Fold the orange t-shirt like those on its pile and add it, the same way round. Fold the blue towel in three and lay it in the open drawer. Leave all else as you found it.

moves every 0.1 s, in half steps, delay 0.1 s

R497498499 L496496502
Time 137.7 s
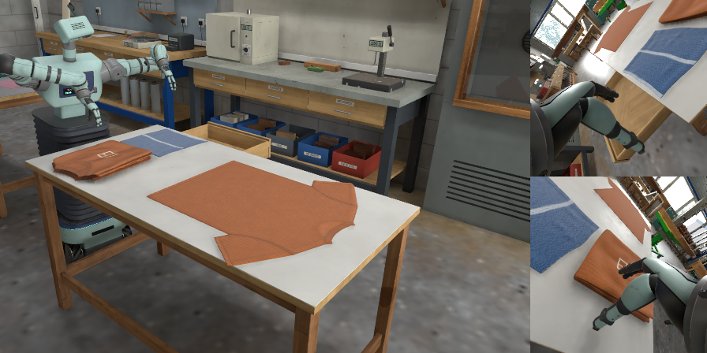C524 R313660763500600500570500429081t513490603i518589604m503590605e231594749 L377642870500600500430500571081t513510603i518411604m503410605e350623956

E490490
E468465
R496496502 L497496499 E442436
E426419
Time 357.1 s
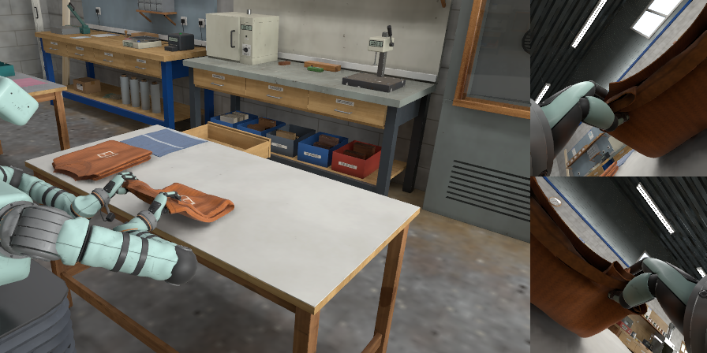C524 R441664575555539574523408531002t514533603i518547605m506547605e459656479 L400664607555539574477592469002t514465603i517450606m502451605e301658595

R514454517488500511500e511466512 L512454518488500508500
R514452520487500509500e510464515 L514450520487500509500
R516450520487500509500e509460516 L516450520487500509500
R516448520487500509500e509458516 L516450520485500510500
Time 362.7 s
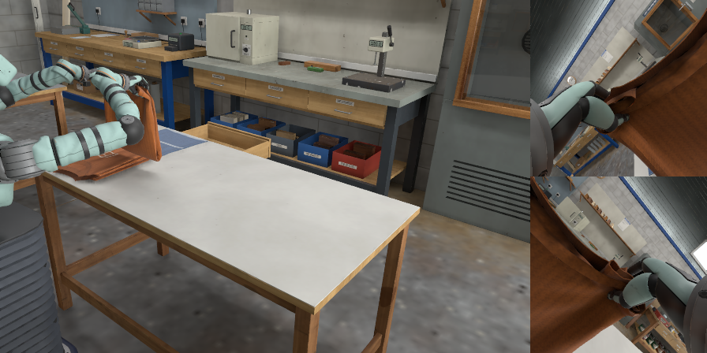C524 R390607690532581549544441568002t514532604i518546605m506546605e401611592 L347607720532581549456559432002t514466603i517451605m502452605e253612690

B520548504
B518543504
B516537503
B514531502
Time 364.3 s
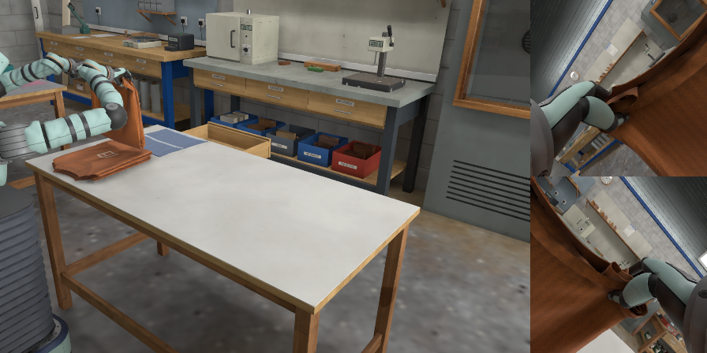C524 R367607723531581550543441569002t514532604i518546605m506546605e380611625 L324607752531581550457559432002t514466603i517451605m502452605e230612720

hold
hold
hold
hold
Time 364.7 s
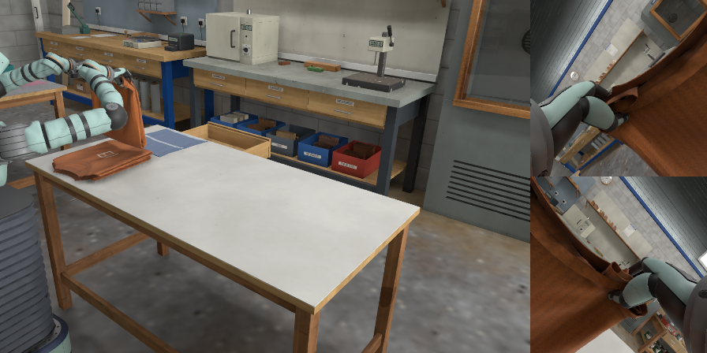C524 R367607723531581550543441569002t514532604i518546605m506546605e380611625 L324607752531581550457559432002t514466603i517451605m502452605e230612720

hold
hold
hold
hold
hold
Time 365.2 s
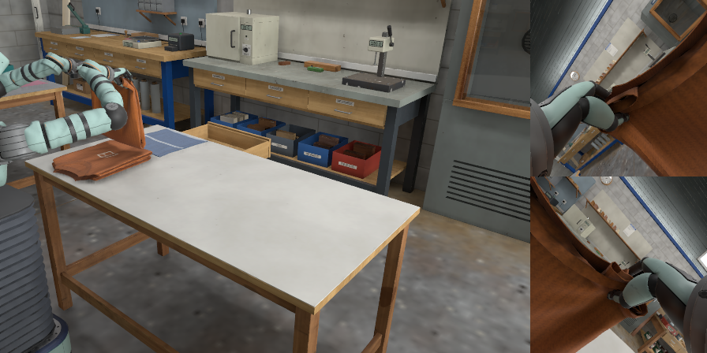C524 R367607723531581550543441569002t514532604i518546605m506546605e380611625 L324607752531581550457559432002t514466603i517451605m502452605e230612720

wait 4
R501496502 L501496502
R507498508 L507498508
R512498514502500499500 L512498514502500499500
R517498520 L517496520
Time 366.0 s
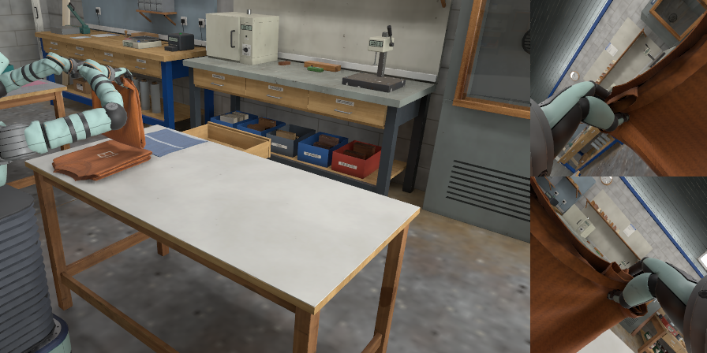C524 R368607724531581550543441569002t514532604i518546605m506546605e380611625 L325607753531581550457559432002t514466603i517451605m502452605e231612720

R521498525502500499500 L521498525502500499500
R523498528 L522498526
R523498528503500498500 L523498528503500498500
R523498528 L523498528
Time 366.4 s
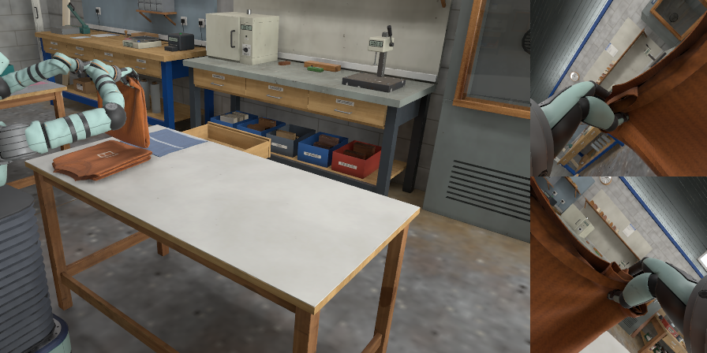C524 R373607730532581550543441568002t514532604i518546605m506546605e378612628 L329607759532580550457559432002t514466603i517451605m502452605e235612719

R522498526503500498500 L521498525
R519498521 L518498522501500497500
R512498514 L513498515
R507500508502500499500 L507500508503500498500
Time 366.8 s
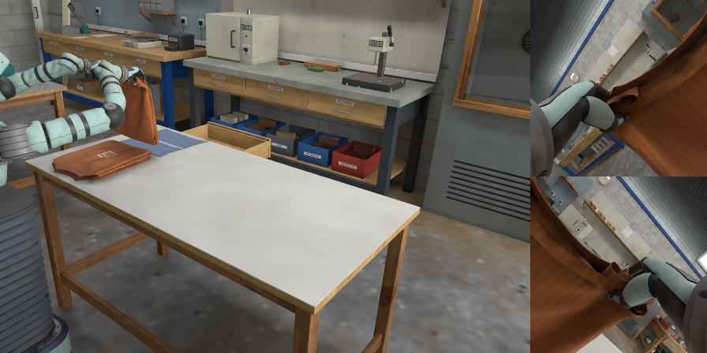C524 R378608736532579552542439567002t514532604i518546605m506546605e376612631 L335608765532580551457561433002t514466603i517451605m502452605e240612718

R502504503 L501502502
R499508498 L499506498
R497512495 L497512495
R497514495 L497516495
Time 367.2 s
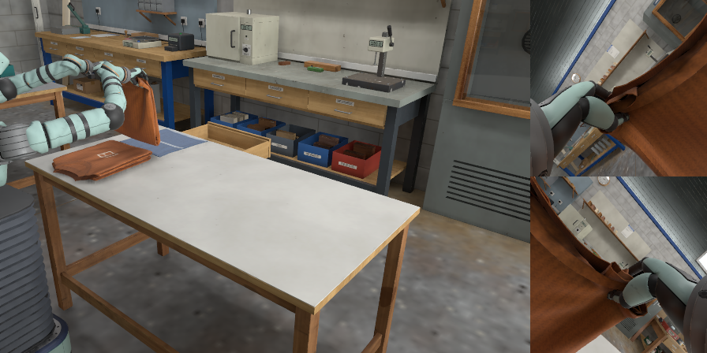C524 R379609738533579552542439567002t514532604i518546605m506546605e376613631 L336609767533579552458562434002t514465603i517451605m502452605e241613717

R497516495 L497516495
R496516493 L496516493
R491512489502500499500e504506495 L491512489e495506503
R488510484 L488508484502498499500e488504503
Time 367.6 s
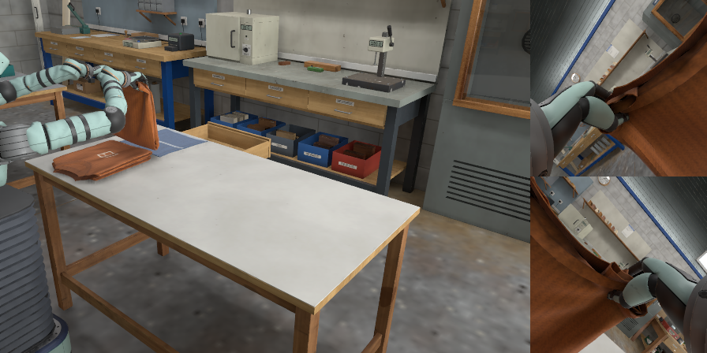C524 R379613737533579552542438567002t514532604i518546605m506546605e377616630 L336613766533579552458562434002t514465603i517451605m502452605e240616718

R486508476503500498500 L484508477505498497500
R483508471505500497500 L481508472505500497500
R479508468507500496500 L479510468504500495500
R479510468507500496500 L479510468506500494500
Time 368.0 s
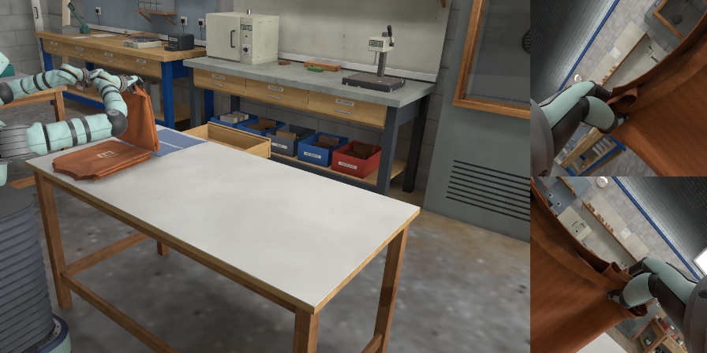C524 R376616733534577555541436565002t514532604i518546605m506546605e379618627 L333616762534576555459564435002t514465603i517451605m502452605e236618719

R480512470505500497500 L480512470507500496500
R481514472505500497500 L481514472505500497500
R480518470506500494500 L480516470505500497500
R480518470506500494500 L480520470507500496500
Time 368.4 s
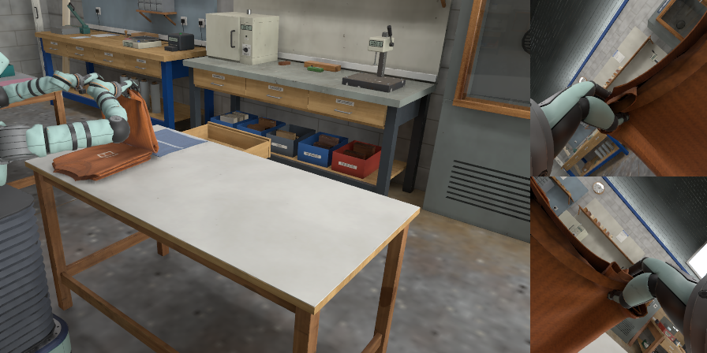C524 R372619727536573558539431561002t514532604i518546605m506546605e382622623 L329619756537572558462569439002t514465603i517450605m502452605e231622720

R480518470505500497500e508516486 L480520470507500496500
R479522468505500497500e507518484 L480520470505500497500e485518502
R479524468507500496500e505524485 L479522468505500497500e484518500
R479524468507500496500 L478524466507500496500e486524499
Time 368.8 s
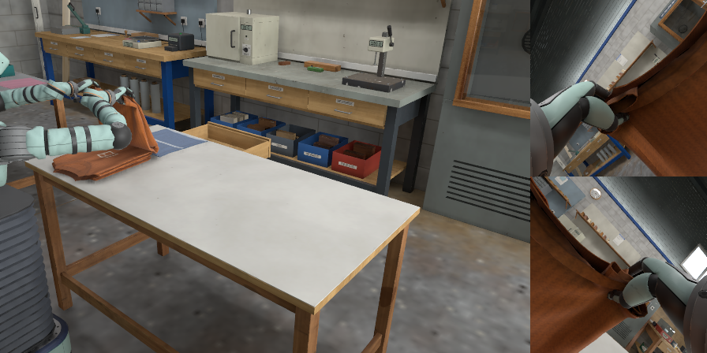C524 R368624720538569562536427558002t514532604i518546605m506546605e384627619 L325624749539568562463573442002t514465603i517451605m502452605e227628721

R478526466506500494500 L478526466506500494500e486530499
R478528466506500494500 L478528466506500494500e486530496
R478528466507500496500 L478528466507500496500
R475528466507500496500 L477528465507498496500
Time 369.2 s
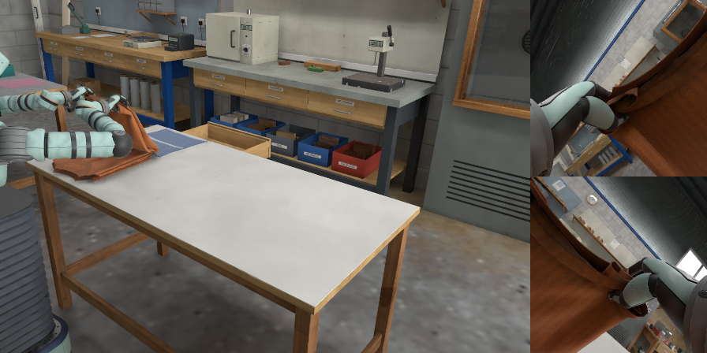C524 R364631713541564565533423554002t514532604i518546605m506546605e386632615 L320630742541564565466577446002t514465603i517451605m502452605e223633720

R475530466507500496500 L477532465507498496500
R478530466505500497500 L479532468507500496500
R479530468505500497500e498526489 L480530470505500497500
R480530470e498524489 L480530470503500498500e490524494
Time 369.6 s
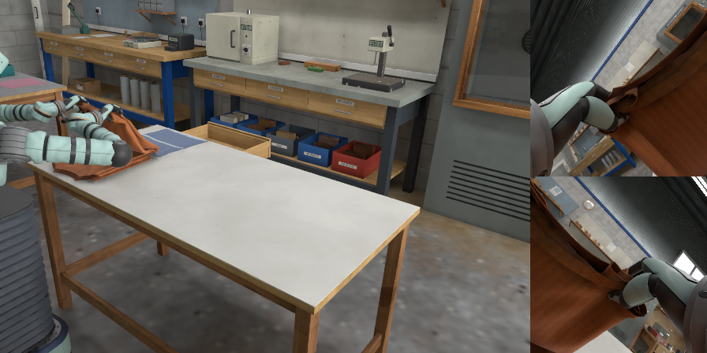C524 R359637706542559569531419550002t514532604i518546605m506546605e386640611 L316638735543559568469581450001t514465603i517450605m502452605e220641719

R480532470502502496500e496528489 L480530470503500498500e490522494
R480532470 L479532468503500498500e491528492
R480536470503500498500 L479536468503500498500e491532489
R479538468 L479538468e490534487
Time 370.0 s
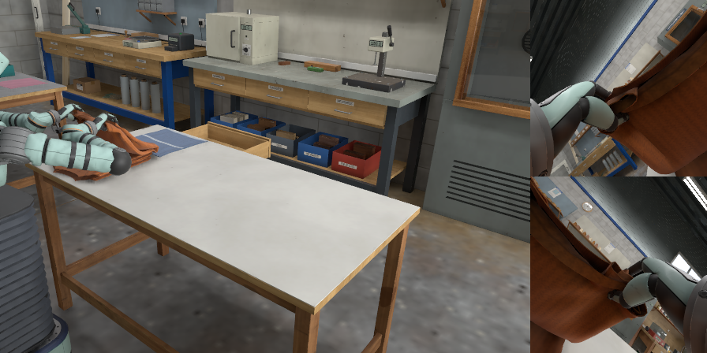C524 R355644700544557570530418548002t514532604i518547605m506546605e385646609 L312644729544557570470582452001t514465603i517450605m502452605e217647717

R479538468503500498500 L481538467502500499500e490532487
R479540468 L480540470503500498500e489532485
R481538472502500499500 L481538472e490528487
R482534473502500499500 L482534473e492526486
